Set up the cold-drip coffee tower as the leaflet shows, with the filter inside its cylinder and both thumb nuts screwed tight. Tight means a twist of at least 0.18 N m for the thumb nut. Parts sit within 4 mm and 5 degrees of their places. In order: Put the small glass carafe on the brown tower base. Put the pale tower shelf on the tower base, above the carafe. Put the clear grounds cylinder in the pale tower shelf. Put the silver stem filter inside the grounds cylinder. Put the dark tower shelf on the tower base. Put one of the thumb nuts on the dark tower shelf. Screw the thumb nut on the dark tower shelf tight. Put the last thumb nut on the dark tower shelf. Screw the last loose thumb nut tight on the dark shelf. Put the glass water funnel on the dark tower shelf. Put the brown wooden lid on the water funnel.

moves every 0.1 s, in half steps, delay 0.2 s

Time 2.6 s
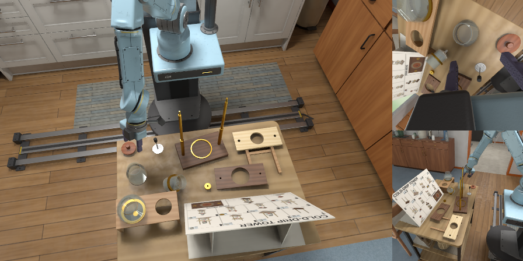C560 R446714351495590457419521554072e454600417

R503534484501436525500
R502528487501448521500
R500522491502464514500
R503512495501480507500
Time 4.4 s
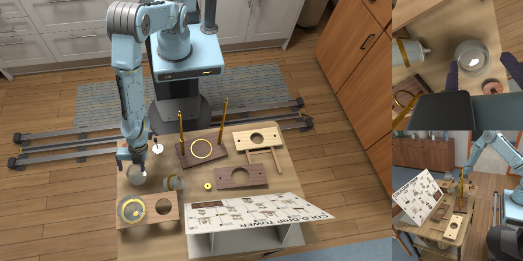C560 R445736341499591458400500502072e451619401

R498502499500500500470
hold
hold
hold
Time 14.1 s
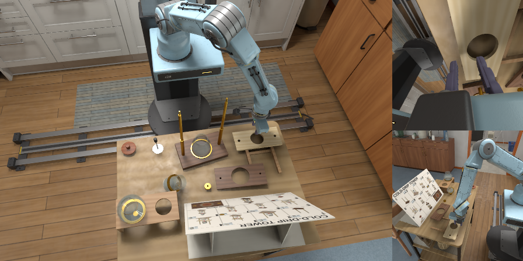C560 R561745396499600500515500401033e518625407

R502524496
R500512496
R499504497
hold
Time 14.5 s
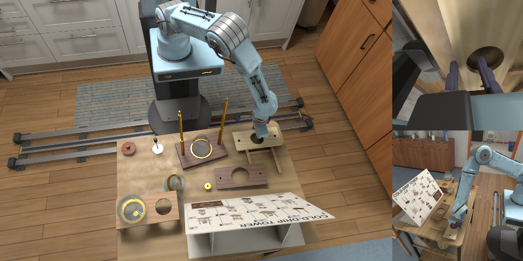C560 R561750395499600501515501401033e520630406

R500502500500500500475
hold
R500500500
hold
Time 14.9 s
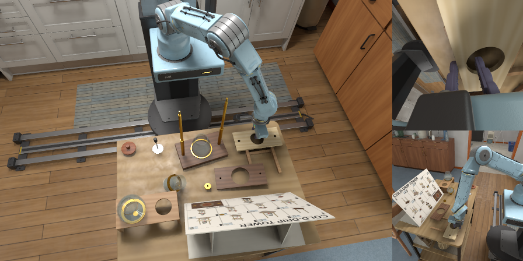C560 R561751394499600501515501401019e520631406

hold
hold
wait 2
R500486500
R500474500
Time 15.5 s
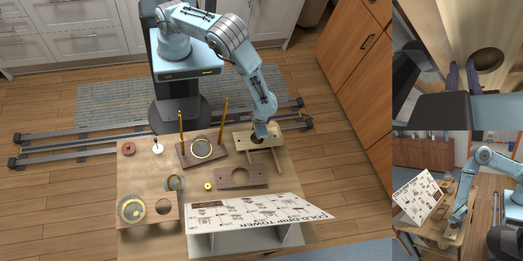C560 R561751394499600501515501401014e520631406

R500470500
R500476500
R500486500
hold
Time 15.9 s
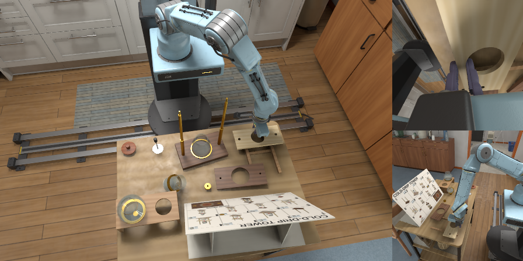C560 R561745394499600501515501401014e518627407

hold
R500480496497496501500
R496458489496490503500
R491436478498488504500
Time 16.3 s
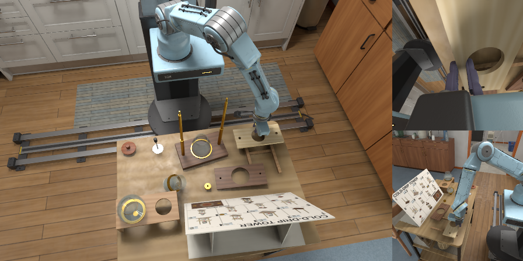C560 R561743394499600500516500401014e518625407

R484422461500488504500
R478414449501488503500
R474416445501490503500
R469418440499492502500
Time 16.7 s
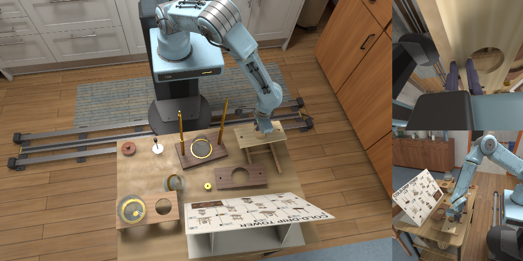C560 R558727387496600499525500403014e509616409

R464418442500494500500
R457422448
R450422451502498501500
R445420458
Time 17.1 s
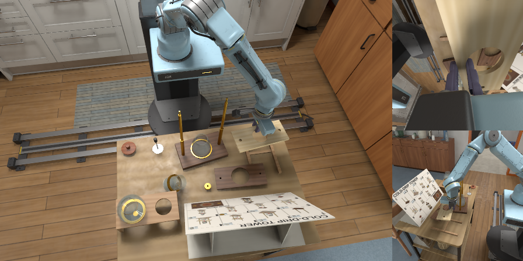C560 R551711375496600499530500404014e497609410

R440424464501500498500e442468514
R434426472
R426426477
R425428486
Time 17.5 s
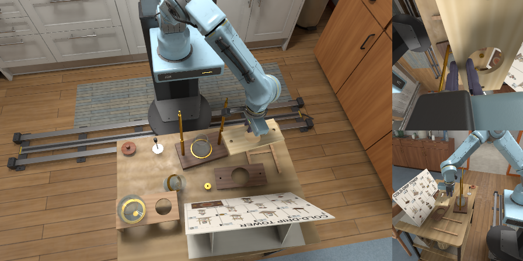C560 R539694367496600500530501405014e485601414

R423430489501500498500
R420430495
R420434501501498498500
R420442510
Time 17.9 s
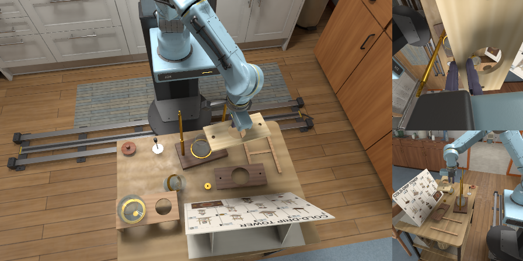C560 R519676364498600500530501405014e474593422

R424452514
R442464514499500497500
R463478511
R482490505
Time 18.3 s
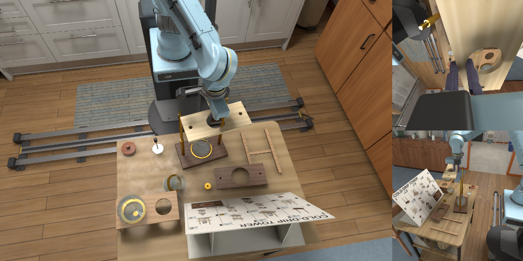C560 R504666366499600500531500405014e466586433

hold
hold
hold
hold
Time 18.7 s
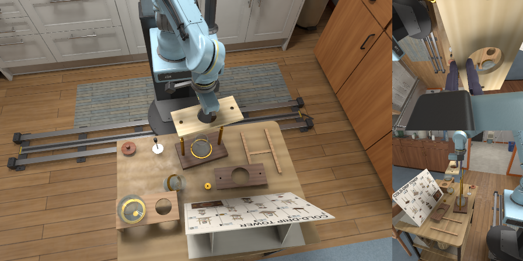C560 R501664367499600500531500405014e465585434

R500500500
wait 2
R498500517
R493500537500498500500
R492500554
R492502558
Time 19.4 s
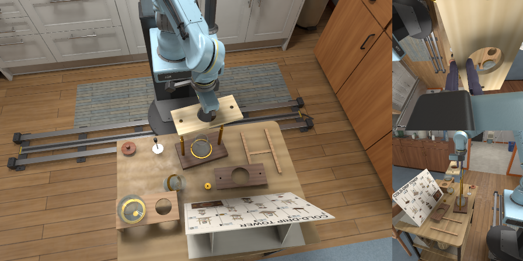C560 R501665371499600500532500405014e465583438

R494510548
R496516531
R497526512
R498530504
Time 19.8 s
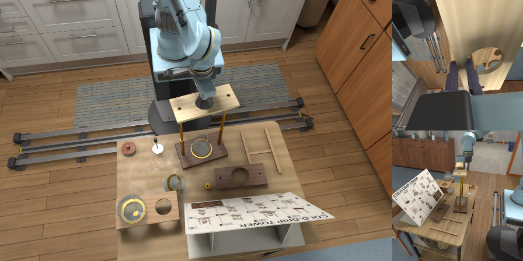C560 R499667381499600500532500405014e466580446

R500528500
R500524500499500502500
R499514502
hold
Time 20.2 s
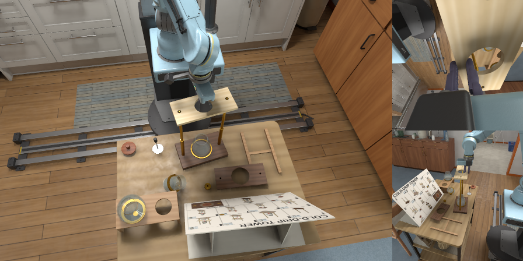C560 R499673381499600500532500405014e465581443

hold
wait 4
R503504499
R503508499499500497500
R503512499
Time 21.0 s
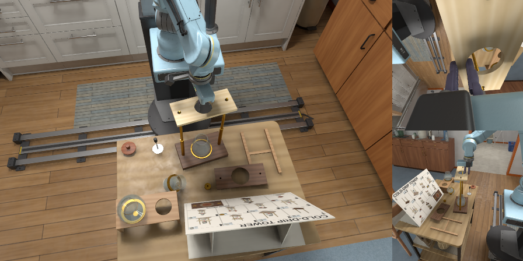C560 R499673382498600500532500405014e465581443

R500512500
hold
hold
hold
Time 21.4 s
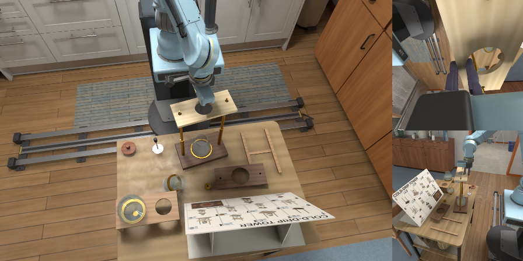C560 R499676381500600499532500405014e465582441

hold
hold
R501514498
R501530498499502502500
R501546498e494516471
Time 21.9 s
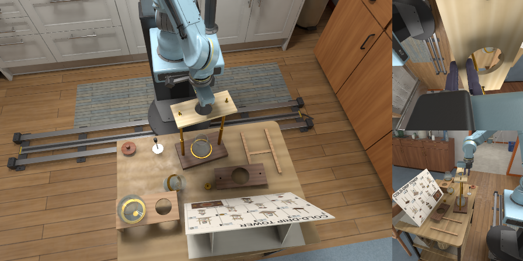C560 R499678381499600499532500405014e465582441

R501558498
R501568498
R501570498
R498574499
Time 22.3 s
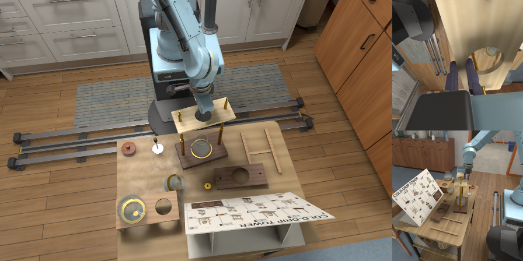C560 R500689381499600500531500405014e464586433

R499572497
R499570497
R501566498
R501558498
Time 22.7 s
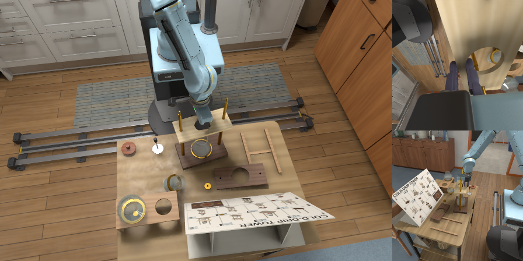C560 R499705381499600500531500405014e466593423

R499548497
R499534497
R501522498
R501510498
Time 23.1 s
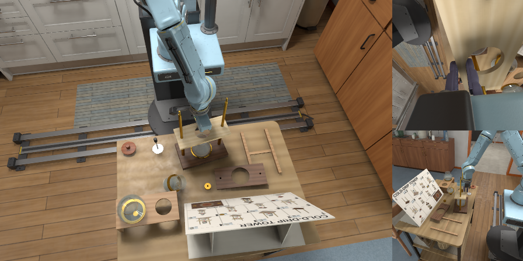C560 R499716381499600499531500405014e468598416

hold
hold
R499502497500500500514
R499502497500500500513
hold
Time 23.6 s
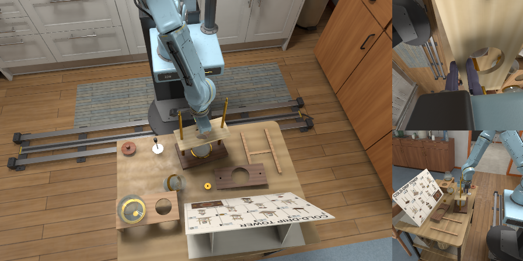C560 R499717381499600499531499405015e469599416

hold
hold
hold
R500486500
R499470502
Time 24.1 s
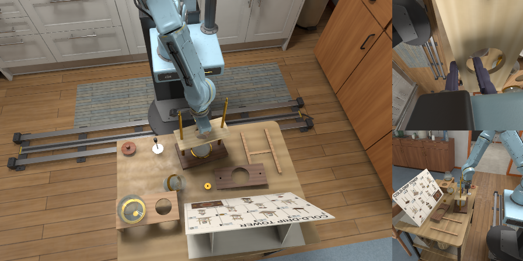C560 R499717382499600499531500405027e469599415

R496448503496502500500
R495430497492502503500
R483418485487504509500
R474412467485508513540
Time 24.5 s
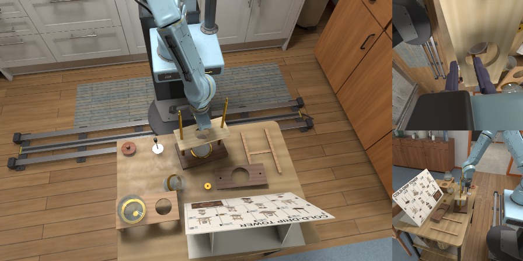C560 R499709382499600497531498405027e467592423

R468418451483508516540
R473432442487504518540
R486452433490498520531
R498478430493492519500
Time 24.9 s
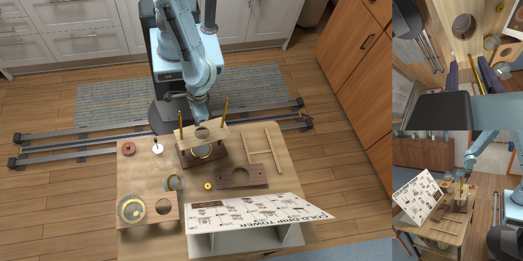C560 R493689372486598485527489404054e470586433

R508512428500486522500
R510540425507482528500
R506562429512484530500
R498574437518486531500
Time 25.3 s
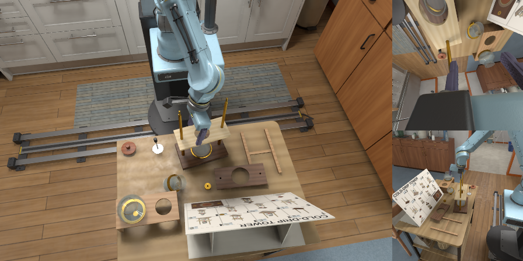C560 R493689358474595482535492407072e476593422

R490584444522488533500
R484588450524488532500
R481586457524490532500
R476582462524494529500
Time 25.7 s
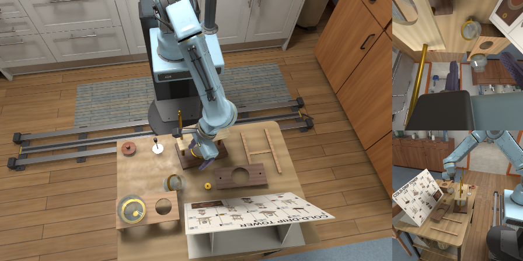C560 R492705345454588492544515411072e486613404

R475574470523496527500
R474560481520498523500
R477544489515500519500
R482526496509502513500
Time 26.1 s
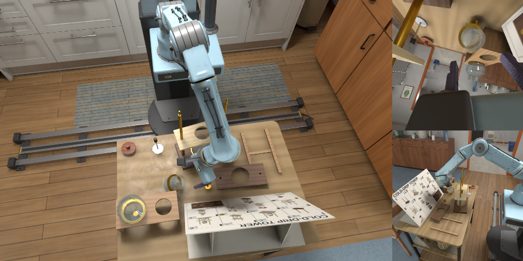C560 R486722337436577505541540418072e495635393

R489512499
hold
hold
hold
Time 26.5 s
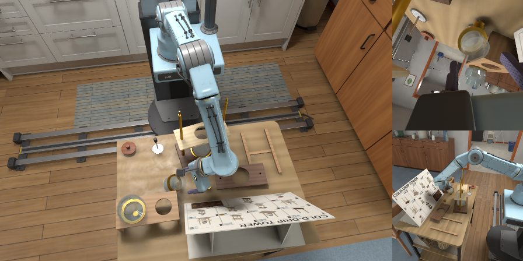C560 R483727336430571510537548420072e497640391

hold
R490518502500498500500e487508494
R479536503
R468544502
R469540500
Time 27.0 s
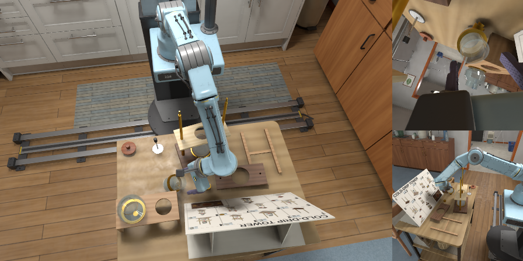C560 R480732337430571510538548421072e495642390

R478528500
R487516498
hold
hold
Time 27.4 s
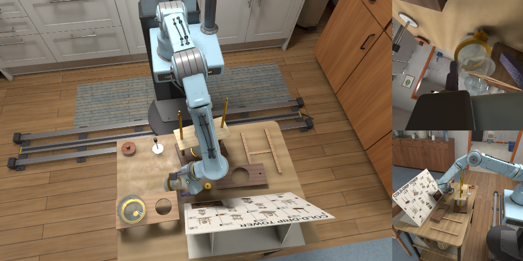C560 R476737337430571510538548421072e492646388

R500500500500500500474
hold
hold
hold
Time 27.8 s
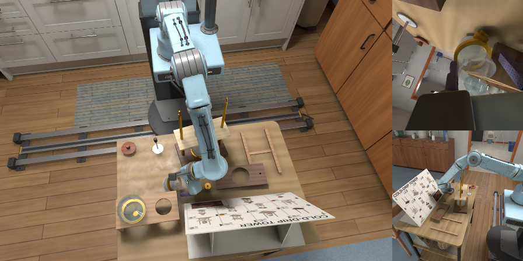C560 R476737337430571510538548421055e492646388

hold
hold
hold
hold
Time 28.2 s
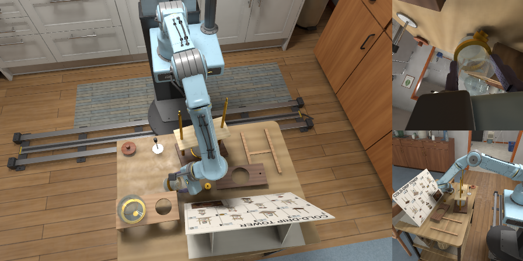C560 R476737336430571509538548421054e492646388

R492486512
R483474521
R480468523
R486474520
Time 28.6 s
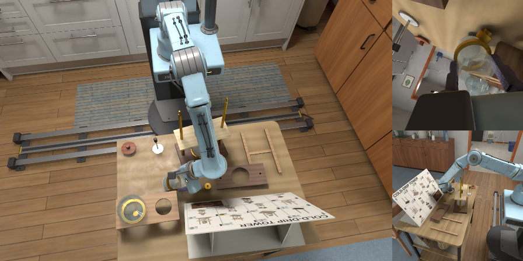C560 R474735339430571509538548421054e491642389

R492484512
hold
hold
R500498500
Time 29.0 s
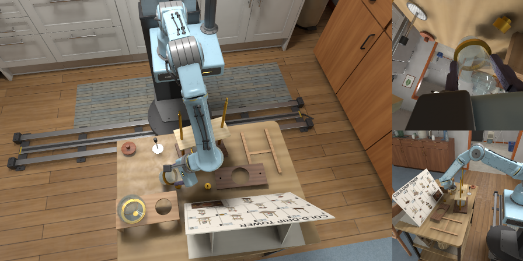C560 R472731342430571510538548421054e489637391

hold
hold
R505482503499502502500
R514460503495504502500
R533438501491508496500
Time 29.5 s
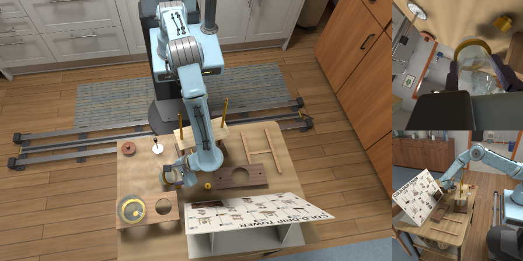C560 R472731342430571510538548421054e489636391

R547426499488510488500
R559416498485512480500
R561414503485514475500e483436534
R558412513485516472500e476430540
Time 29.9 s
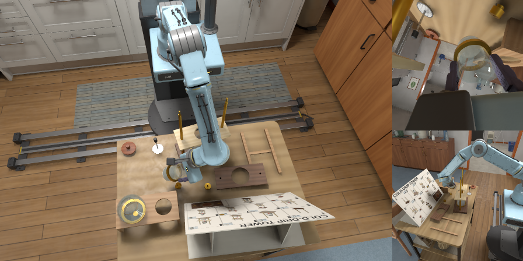C560 R482714342437577508535538414054e490624397

R553414524483516472500e475426546
R544416542483518472500
R535422557485520471500
R524432574485522471500
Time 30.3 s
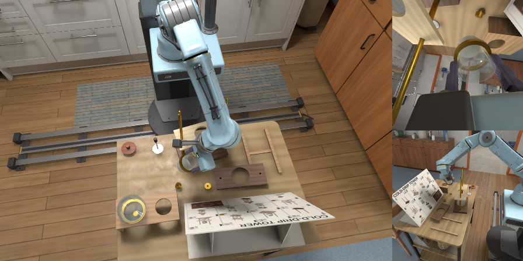C560 R493698345453588504531521407054e485608407

R514446585487524472500
R511464592488524470500
R512482590490524471500
R514510576493520472500
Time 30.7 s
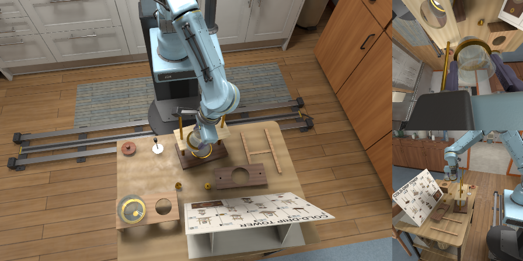C560 R497684362474597501518505402054e476591425

R518536555499510475500
R513556533502496479500
R508562515503486484500
R504556506502488492500
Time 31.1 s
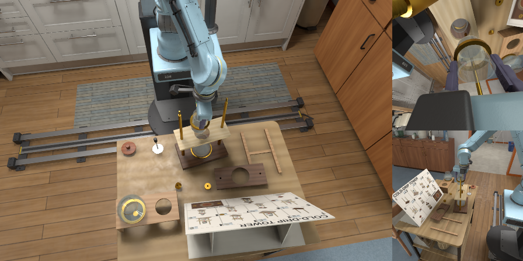C560 R501688377494600499508499400054e471587431

R499542502
R499520502500498500500
R500506500
hold
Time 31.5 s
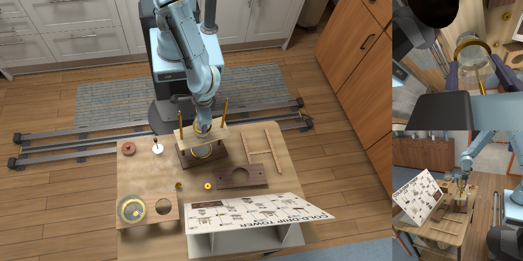C560 R502699378499600500515500401054e470590426

hold
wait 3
R500506500498500499500
R502514501
R502520501
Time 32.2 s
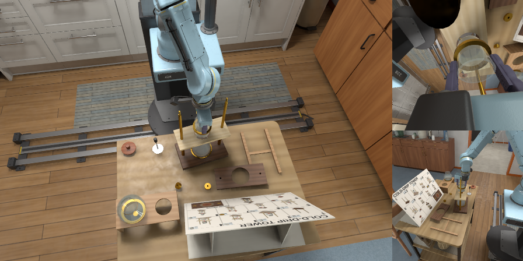C560 R502700378499600500515500401054e470591425

R500518500
R499510502
R500502500
hold
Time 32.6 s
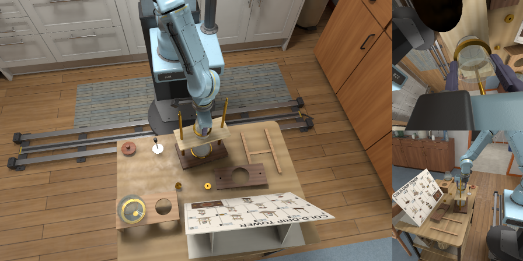C560 R502704378500600499515499401054e471592423

hold
hold
R500512500499500502500
R500524500
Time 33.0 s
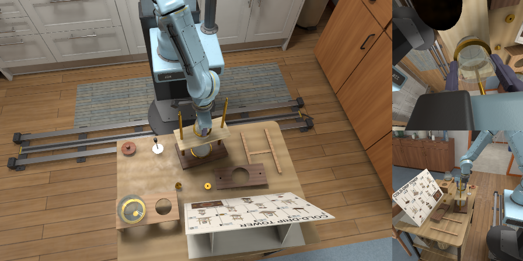C560 R502704378500600499515499401054e471592423

R500528500
R500522500
R500516500
R500510500
